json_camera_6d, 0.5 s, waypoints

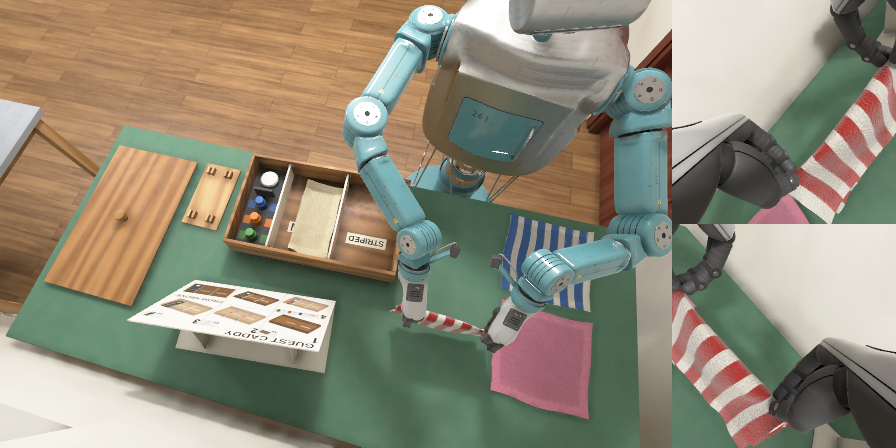R 179 205 889, 4 40 92, -11 91 -39, 1, tips 14 41 123, 17 57 125, 4 56 124. L 355 250 865, 3 39 92, 44 -83 34, 0, tips 17 -44 121, 20 -59 124, 5 -58 125. Base. Camera 1063, -4 -37 -93
{"right": {"position": [0.179, 0.205, 0.889], "rotation": [0.993, 0.087, -0.079, -0.111, 0.914, -0.390], "gripper": 0.001, "thumb": [0.014, 0.041, 0.123], "index": [0.017, 0.057, 0.125], "middle": [0.004, 0.056, 0.124]}, "left": {"position": [0.355, 0.250, 0.865], "rotation": [-0.897, -0.395, 0.196, 0.440, -0.831, 0.341], "gripper": 0.000, "thumb": [0.017, -0.044, 0.121], "index": [0.020, -0.059, 0.124], "middle": [0.005, -0.058, 0.125]}, "base": [0.000, 0.000, 0.000]}

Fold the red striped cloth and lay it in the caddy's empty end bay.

{"right": {"position": [0.192, 0.190, 0.892], "rotation": [0.984, 0.145, -0.102, -0.174, 0.907, -0.384], "gripper": 0.000, "thumb": [0.019, 0.066, 0.111], "index": [0.020, 0.039, 0.117], "middle": [0.005, 0.050, 0.121]}, "left": {"position": [0.364, 0.245, 0.864], "rotation": [-0.868, -0.447, 0.215, 0.496, -0.804, 0.328], "gripper": 0.000, "thumb": [0.018, -0.063, 0.112], "index": [0.020, -0.042, 0.117], "middle": [0.005, -0.049, 0.121]}, "base": [0.000, 0.000, 0.000]}
